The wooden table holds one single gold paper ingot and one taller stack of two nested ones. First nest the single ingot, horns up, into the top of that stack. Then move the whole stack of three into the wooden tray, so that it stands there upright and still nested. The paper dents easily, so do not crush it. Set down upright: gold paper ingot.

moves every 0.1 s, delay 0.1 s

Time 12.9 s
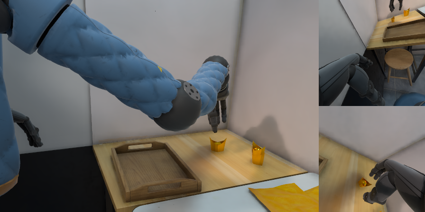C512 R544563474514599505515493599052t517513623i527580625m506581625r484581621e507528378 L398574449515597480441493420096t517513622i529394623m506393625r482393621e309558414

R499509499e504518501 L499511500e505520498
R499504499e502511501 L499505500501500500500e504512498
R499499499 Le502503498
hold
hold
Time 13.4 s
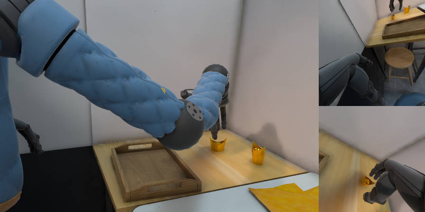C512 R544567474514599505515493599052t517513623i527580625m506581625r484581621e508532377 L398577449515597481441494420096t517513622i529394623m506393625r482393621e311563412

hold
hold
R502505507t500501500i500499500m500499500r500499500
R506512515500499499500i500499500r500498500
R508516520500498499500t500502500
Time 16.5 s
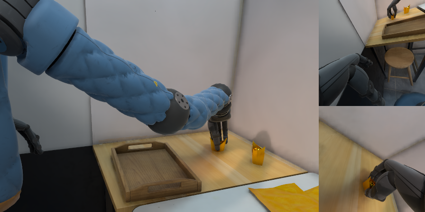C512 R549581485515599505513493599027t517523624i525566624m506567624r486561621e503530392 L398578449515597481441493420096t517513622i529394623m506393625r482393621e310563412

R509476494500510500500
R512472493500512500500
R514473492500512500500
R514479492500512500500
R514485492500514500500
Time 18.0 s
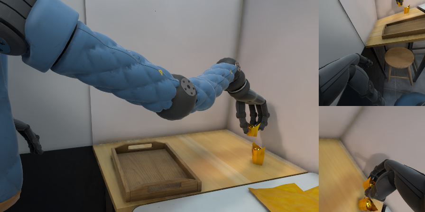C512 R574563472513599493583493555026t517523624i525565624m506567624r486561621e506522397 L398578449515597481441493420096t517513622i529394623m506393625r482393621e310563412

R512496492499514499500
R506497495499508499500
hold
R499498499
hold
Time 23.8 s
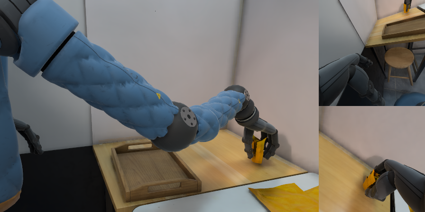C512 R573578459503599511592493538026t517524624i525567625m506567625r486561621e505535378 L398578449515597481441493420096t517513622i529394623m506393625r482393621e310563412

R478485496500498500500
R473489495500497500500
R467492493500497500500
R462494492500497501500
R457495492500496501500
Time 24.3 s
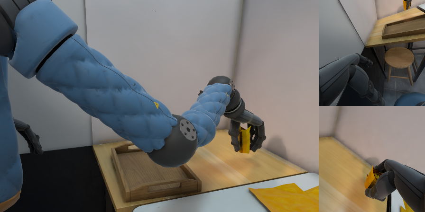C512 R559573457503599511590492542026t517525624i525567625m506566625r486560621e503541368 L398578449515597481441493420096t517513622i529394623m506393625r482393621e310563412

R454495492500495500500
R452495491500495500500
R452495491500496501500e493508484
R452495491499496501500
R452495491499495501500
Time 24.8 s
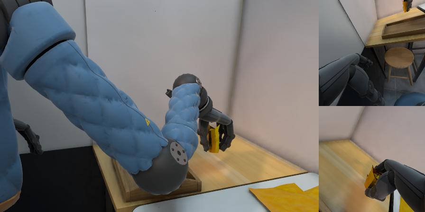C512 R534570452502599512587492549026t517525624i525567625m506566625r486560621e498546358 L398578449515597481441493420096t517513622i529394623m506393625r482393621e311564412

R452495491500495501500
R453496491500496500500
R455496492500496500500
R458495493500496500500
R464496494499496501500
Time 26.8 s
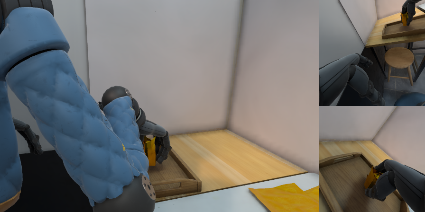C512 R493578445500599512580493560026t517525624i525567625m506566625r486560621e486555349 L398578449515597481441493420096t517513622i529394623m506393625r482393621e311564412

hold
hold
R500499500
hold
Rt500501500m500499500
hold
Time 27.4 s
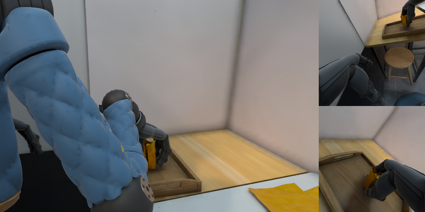C512 R493579445500599512580493560026t517525624i525567625m506566625r486560621e486555349 L398578449515597481441493420096t517513622i529394623m506393625r482393621e311564412

Rt500499500i500501500m500501500r500501500
Rt500499500i500502500m500501500r500502500
Rt500498500i500503500m500502500r500503500
Rt500497500i500503500m500503500r500503500
Rt500494500i501506500m500507500r499507500
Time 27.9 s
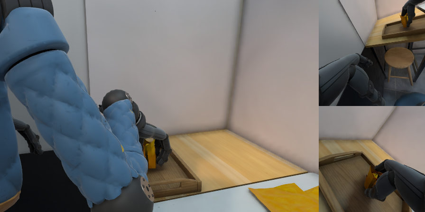C512 R493579445500599512580493560029t517523624i526569625m506568625r486563621e486555349 L398578449515597481441493420096t517513622i529394623m506393625r482393621e311564412

Rt500495500r499511500
Rt500497500r499510500
hold
hold
hold
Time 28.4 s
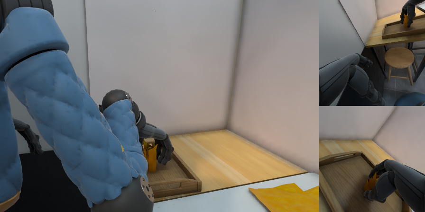C512 R493579445500599512580493560040t516518624i526574625m506575625r485574621e486555349 L398578449515597481441493420096t517513622i529394623m506393625r482393621e311564412

R499497499i500501500m500501499r500501500
R499490499t500496499i500505500m500505499r500505500
R499482500t500499500i500501500m500501500r500501500
R500474500t500496500i500505500m500504500r500505500
R499467499i500502500m500502500r500502500
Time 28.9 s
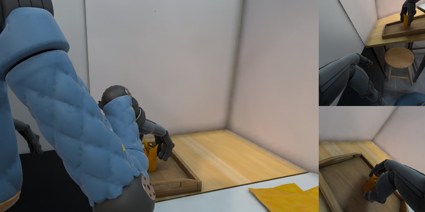C512 R493574445500599512580493560045t516516624i526577625m506577625r485577621e487554351 L398578449515597481441493420096t517513622i529394623m506393625r482393621e311564412

R499463499t500496500i500505500m500505500r500505500
R500461499t500498500i500502500m500502500r500501500
R503463495t500496500i500504500m500504500r500504500
R506465491t501498500i500502500m500502500r500502500e514490512
R509468487t501495500i500505500m500505500r500505500e515489507
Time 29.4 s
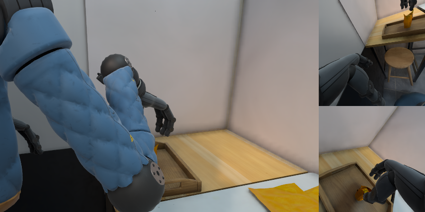C512 R494555443500599512580493560055t516511624i527582625m506582624r484582621e492551359 L398578449515597481441493420096t517513622i529394623m506393625r482393621e311564412

R510470485t500498500i500502500m500502500r500502500e513490504
R509475486t500496500i500504500m500504500r500504500e510491502
R507480489t500497500
R504488494
hold
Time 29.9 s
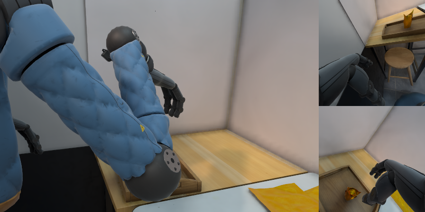C512 R499542437500599512580493560064t517507624i527587625m506587624r484587621e497547360 L398578449515597481441493420096t517513622i529394623m506393625r482393621e311564412

hold
hold
hold
hold
hold
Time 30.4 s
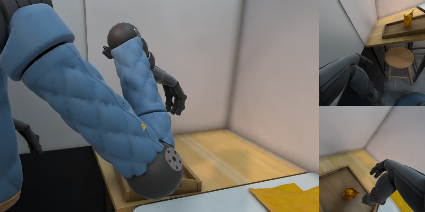C512 R499542437500599512580493560065t517506624i527587625m506588624r484587621e497547360 L398578449515597481441493420096t517513622i529394623m506393625r482393621e311564412

hold
hold
hold
hold
hold
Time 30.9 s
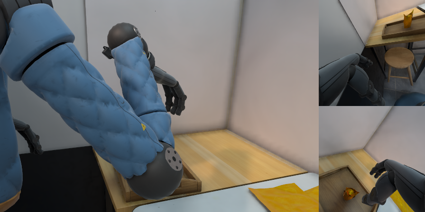C512 R499542437500599512580493560065t517506624i527587625m506588624r484587621e497547360 L398578449515597481441493420096t517513622i529394623m506393625r482393621e311564412

done
